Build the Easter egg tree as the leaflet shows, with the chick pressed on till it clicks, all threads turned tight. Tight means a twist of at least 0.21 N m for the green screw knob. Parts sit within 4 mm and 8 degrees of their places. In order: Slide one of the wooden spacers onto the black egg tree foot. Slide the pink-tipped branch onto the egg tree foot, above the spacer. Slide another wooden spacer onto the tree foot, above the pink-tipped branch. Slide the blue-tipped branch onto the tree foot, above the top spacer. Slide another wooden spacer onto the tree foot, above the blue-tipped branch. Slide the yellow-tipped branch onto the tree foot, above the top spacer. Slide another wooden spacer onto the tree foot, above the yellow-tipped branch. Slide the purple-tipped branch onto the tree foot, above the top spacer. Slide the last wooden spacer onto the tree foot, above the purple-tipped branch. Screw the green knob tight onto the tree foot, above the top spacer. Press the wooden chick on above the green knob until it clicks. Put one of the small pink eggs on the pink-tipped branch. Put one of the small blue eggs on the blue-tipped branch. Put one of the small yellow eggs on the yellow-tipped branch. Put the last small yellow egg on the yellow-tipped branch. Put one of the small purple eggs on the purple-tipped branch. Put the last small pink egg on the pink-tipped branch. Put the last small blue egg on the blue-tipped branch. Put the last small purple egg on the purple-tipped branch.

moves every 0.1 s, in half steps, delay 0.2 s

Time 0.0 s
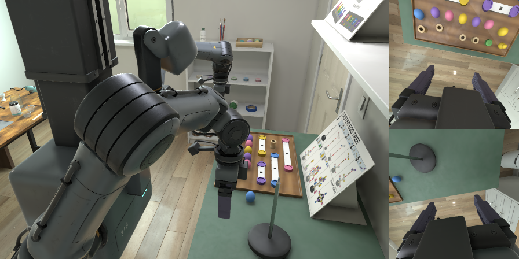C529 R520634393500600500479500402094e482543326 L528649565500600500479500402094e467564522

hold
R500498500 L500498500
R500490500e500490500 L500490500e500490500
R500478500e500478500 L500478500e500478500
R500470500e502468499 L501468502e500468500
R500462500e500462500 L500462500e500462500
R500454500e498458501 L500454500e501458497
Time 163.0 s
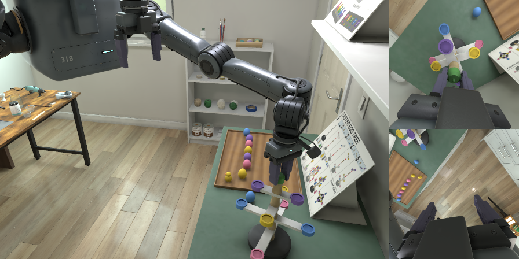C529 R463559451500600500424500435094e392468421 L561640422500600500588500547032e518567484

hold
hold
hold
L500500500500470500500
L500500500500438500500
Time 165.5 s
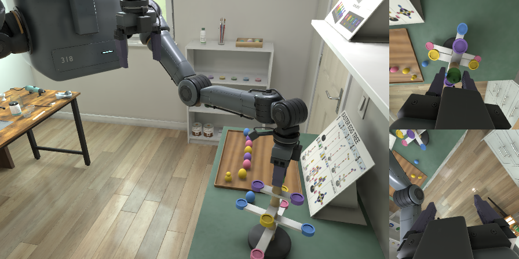C529 R463559451500600500424500435094e392468421 L561640422500600500475500403042e500595487

L502498499500392500500
L499498498500394500500
L500500500500394500500
L500500500500392500500
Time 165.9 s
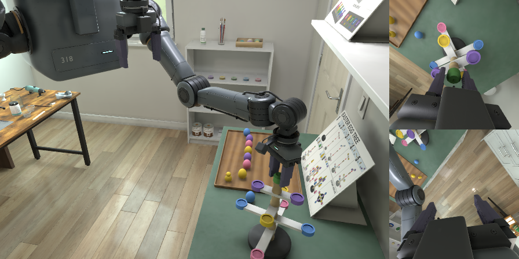C529 R463559451500600500424500435094e392468421 L561640422500600500555500417042e499594487

L500500500502392499500
L500500500502392499500
L500500500499392498500
L500500500499392498500
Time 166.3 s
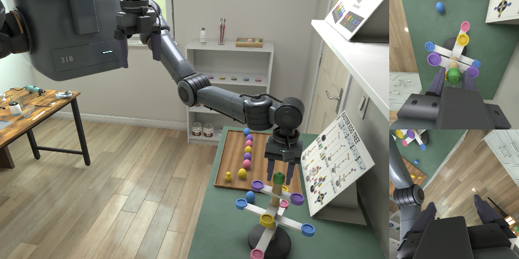C529 R463559451500600500424500435094e392468421 L561640422500600500599500485042e500592484

L500500500500394500500
L502498499500396500500e502474478
L500500500500410500500
L498502501500430500500
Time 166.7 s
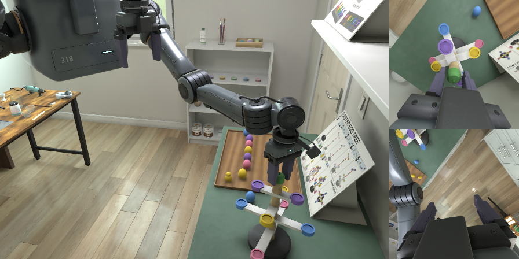C529 R463559451500600500424500435094e392468421 L561640422500600500578500563042e500587480

L499500498502460499500
hold
hold
L501500502500502500475
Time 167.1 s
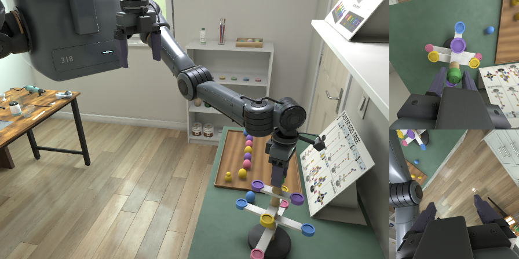C529 R463559451500600500424500435094e392468421 L561640422500600500552500585042e500583477

hold
hold
hold
hold
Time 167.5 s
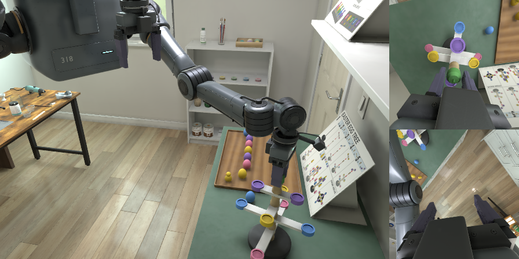C529 R463559451500600500424500435094e392468421 L561640422500600500553500585040e500584477

hold
L500500500500504500500
L500500500500532500500
L500500500501566502500
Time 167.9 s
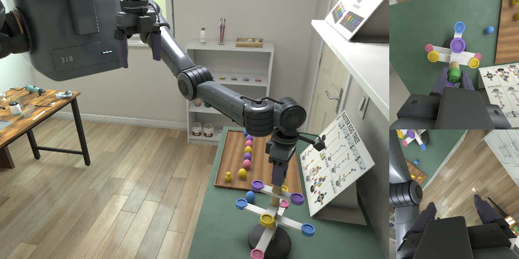C529 R463559451500600500424500435094e392468421 L561640422501600500554500584032e500584477

L500500500501590502500
L500500500500604500500
L500500500500608500500
L500500500500608500500
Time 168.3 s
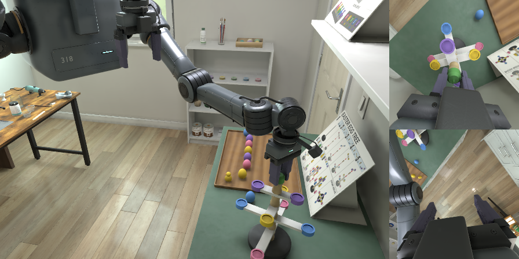C529 R463559451500600500424500435094e392468421 L561640422500600500593500536032e500589482

L500500500500608500500
L500500500500608500500
L500500500500608500500
L500500500500608500500
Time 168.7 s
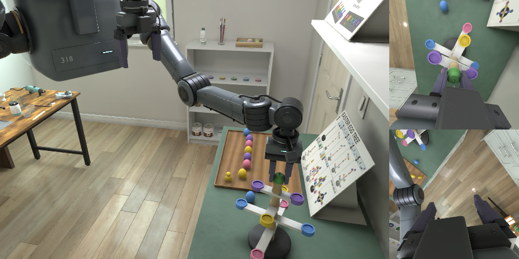C529 R463559451500600500424500435094e392468421 L561640422500600500589500454032e500593486

L500500500501608502500
L500500500501608502500
L500500500500608500500
L500500500500608500500
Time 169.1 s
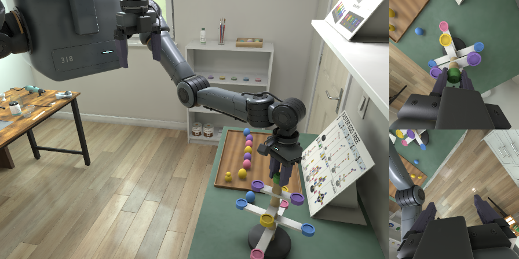C529 R463559451500600500424500435094e392468421 L561640422500600500525500403032e499595487

L500500500500608500500
L500500500500608500500
L500500500502608499500e513484495
L500500500502608499500
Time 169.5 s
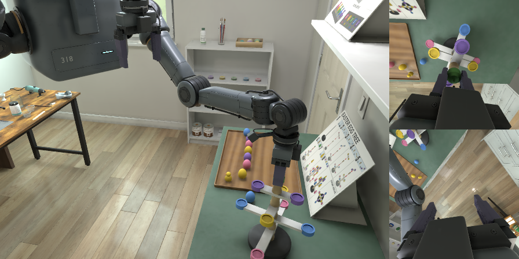C529 R463559451500600500424500435094e392468421 L561641422500600500454500411032e500595487

L500500500500606500500
L500500500500606500500
L500500500500608500500
L500500500500608500500
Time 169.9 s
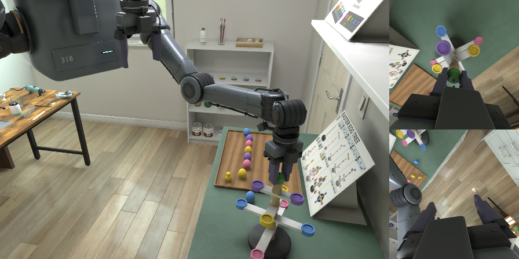C529 R463559451500600500424500435094e392468421 L561641422500600500401500484032e503590486

L500500500500608500500
L500500500500606500500
L500500500500596500500
L500500500500580500500
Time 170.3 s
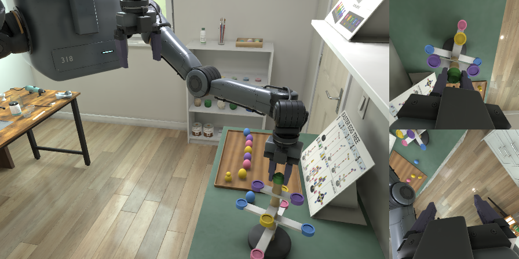C529 R463559451500600500424500435094e392468421 L561641422500600500416500554032e508585486

L500500500500560500500
L500500500500544500500
L500500500500550500500
L500500500500558500500
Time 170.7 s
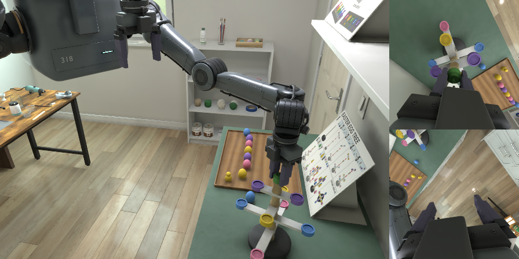C529 R463559451500600500424500435094e392468421 L561641422500600500461500592032e513578485

L500500500500552500500
L500500500500538500500
L500500500500520500500
L500500500500508500500
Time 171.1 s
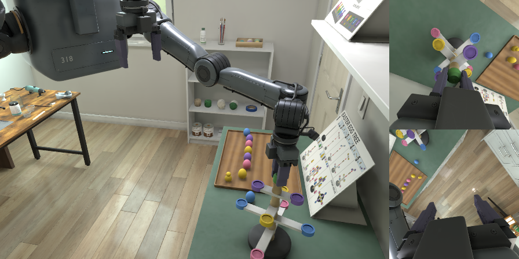C529 R463559451500600500424500435094e392468421 L561641422500600500497500600032e515575485

hold
hold
L500500500500500500510
hold
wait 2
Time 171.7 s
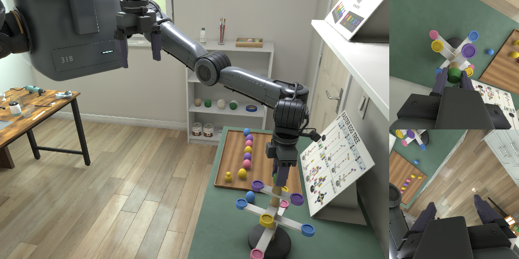C529 R463559451500600500424500435094e392468421 L561641422500600500500500600032e515574485

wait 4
L500500500500500500475
hold
hold
hold
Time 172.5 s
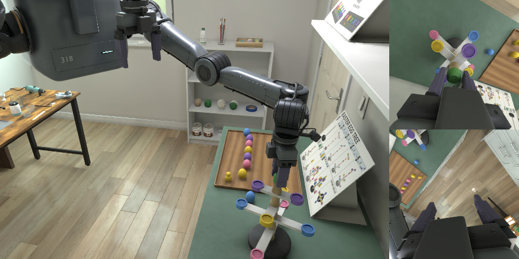C529 R463559451500600500424500435094e392468421 L561641422500600500500500600042e515574485

hold
hold
L500500500500508500500
L500500500500522500500
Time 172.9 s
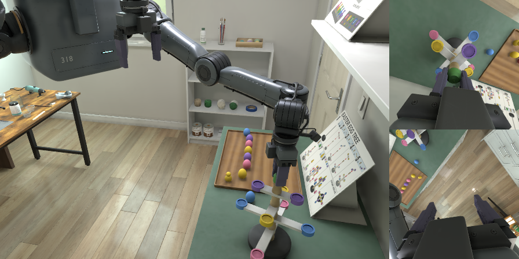C529 R463559451500600500424500435094e392468421 L561641422500600500500500600032e515574485

L500500500500532500500
L500500500500536500500
L500500500500528500500
L500500500500514500500
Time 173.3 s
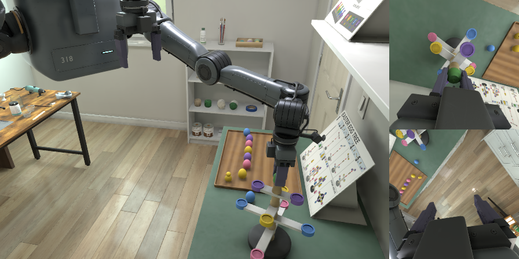C529 R463559451500600500424500435094e392468421 L561641422500600500517500599032e516573485

hold
hold
L500500500500500500511
hold
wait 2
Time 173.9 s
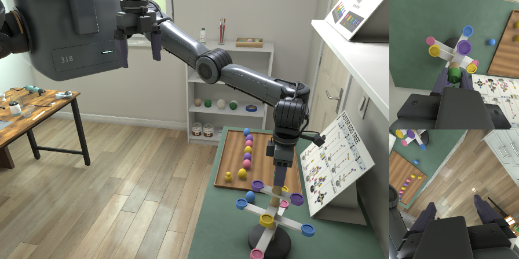C529 R463559451500600500424500435094e392468421 L561641422500600500526500597031e516572485

hold
hold
hold
hold
L500500500500500500475
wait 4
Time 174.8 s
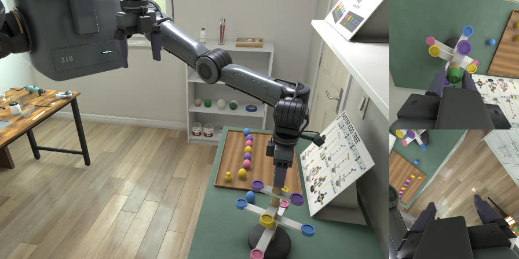C529 R463559451500600500424500435094e392468421 L561641422500600500526500597042e516572485

hold
hold
hold
L500500500500508500500
L500500500500522500500
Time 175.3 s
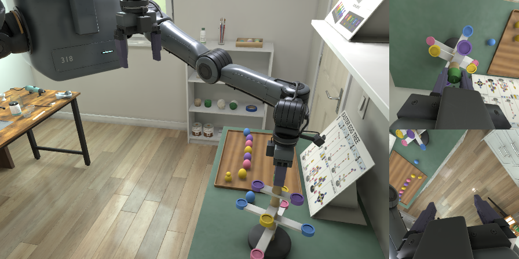C529 R463559451500600500424500435094e392468421 L561641422500600500526500597031e516572485

L500500500500532500500
L500500500500536500500
L500500500500528500500
L500500500500514500500
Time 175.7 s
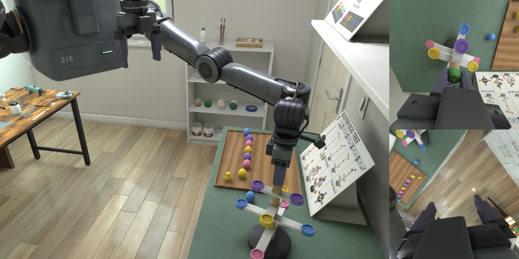C529 R463559451500600500424500435094e392468421 L561641422500600500545500589031e517571485

hold
hold
L500500500500502500511
hold
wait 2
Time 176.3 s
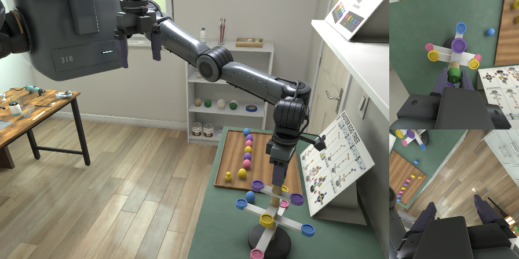C529 R463559451500600500424500435094e392468421 L561641422500600500550500587031e517570485

hold
hold
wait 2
L500500500500474500500
L500500500500446500500
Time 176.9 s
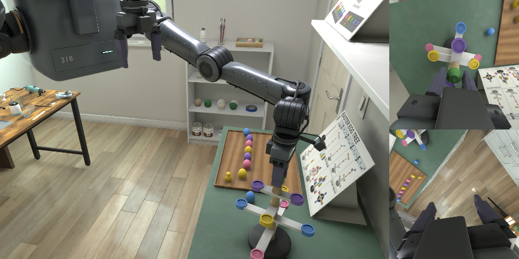C529 R463559451500600500424500435094e392468421 L561641422500600500550500586042e517570485

L498500501500420500500
L500500500500402500500e486530503
L500500500502394499500
L498502501502392499500
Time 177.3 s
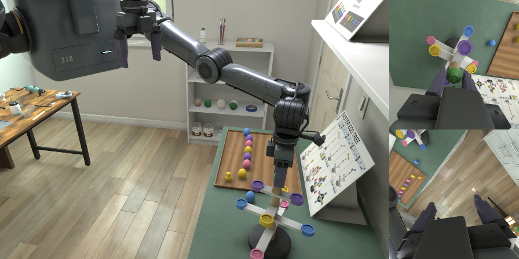C529 R463559451500600500424500435094e392468421 L561640422500600500505500600042e515574485

L500500500499392498500
L500500500499394498500
L500500500500412500500
L500500500500436500500
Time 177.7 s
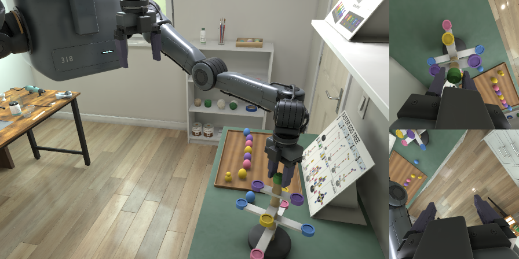C529 R463559451500600500424500435094e392468421 L561641422500600500430500571042e510582486

L500500500500466500500
L499500498500490500500
hold
hold
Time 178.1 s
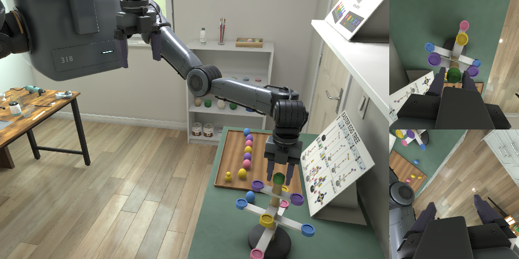C529 R463559451500600500424500435094e392468421 L561641422500600500407500537042e508585485

hold
Le492510501
hold
Le487516501
L503492501
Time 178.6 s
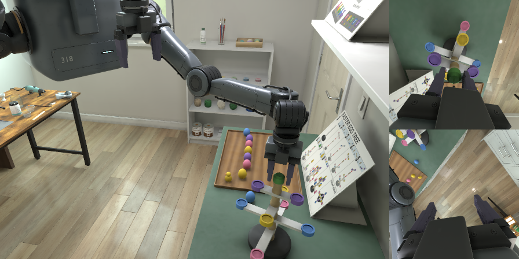C529 R463559451500600500424500435094e392468421 L561641422500600500407500537042e507586486

L498484501
L503470501500498500500
L505466507500496500492
L509482518500490500500e486516503
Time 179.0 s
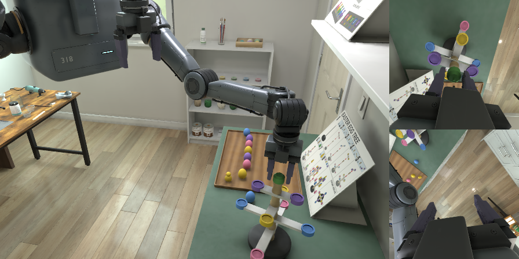C529 R463559451500600500424500435094e392468421 L561638422500600500407500537042e505587485

L513508529498482501500e487528518
L520538542496476501500e495534532
L529558553496470500500e501536542
L525570561496466500500e499540548
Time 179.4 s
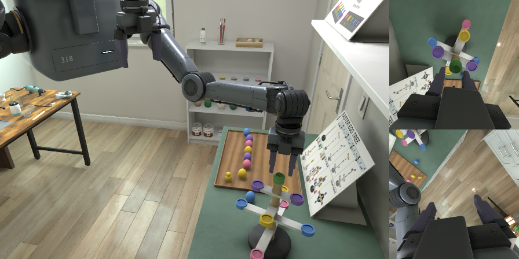C529 R463559451500600500424500435094e392468421 L564636427499600499404500527042e503592488

L522572562494466500500e491544550
L510568565494466500500
L500562568491466499500
L488558571489468498500
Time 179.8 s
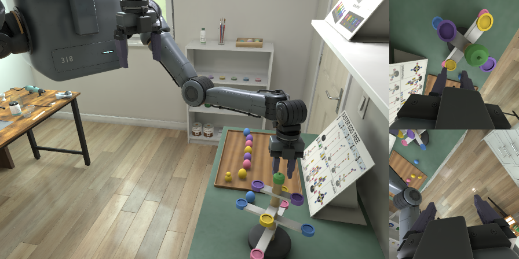C529 R463559451500600500424500435094e392468421 L569652440500600495400500502034e501602499

L478554572489468498500
L466546569490468497500
L460538564490466497500
L457530557490466497500
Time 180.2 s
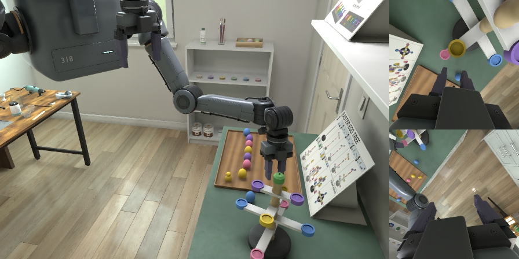C529 R463559451500600500424500435094e392468421 L566664456503599487403500477034e488614510

L453524550492468497500
L449518541494468496500
L447514535495466498500
L447510531495464498500
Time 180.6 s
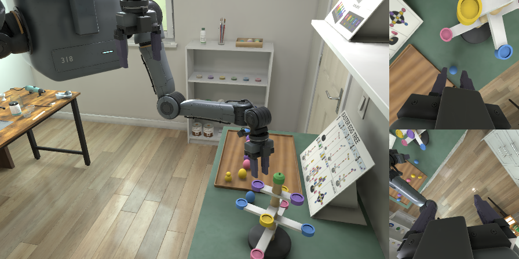C529 R463559451500600500424500435094e392468421 L556670468510598482412500452034e470622519

L447510531497466497500
L452514537497466497500
L459516543497466499500
L465518550500466500500
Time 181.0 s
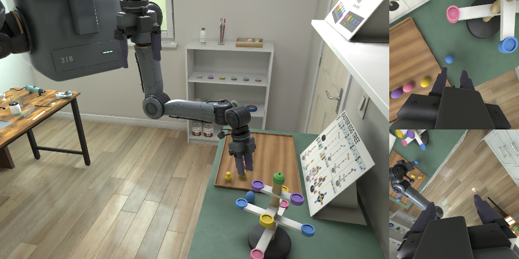C529 R463559451500600500424500435094e392468421 L544673476517597482428500431034e456625531

L472520551501466502500
L477524558501466502500
L481528563501466504500
L485528561501468504500
